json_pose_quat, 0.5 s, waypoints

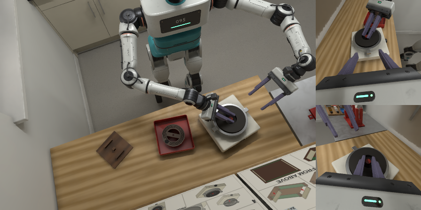R 625 124 117, 41 71 -58, 87 -50 0, 25. L 585 262 160, 20 -70 -68, -96 -28 0, 80. Base. Camera 887 -204 1181, -38 -1 -93, 24 97 -10
{"right": {"position": [0.625, 0.124, 0.117], "rotation": [0.230, -0.768, -0.444, -0.399], "gripper": 0.025}, "left": {"position": [0.585, 0.262, 0.160], "rotation": [0.240, 0.734, -0.551, 0.318], "gripper": 0.080}, "base": [0.000, 0.000, 0.000]}

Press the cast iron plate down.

{"right": {"rotation": [0.231, -0.767, -0.444, -0.401], "gripper": 0.026}, "left": {"rotation": [0.241, 0.734, -0.550, 0.317]}}
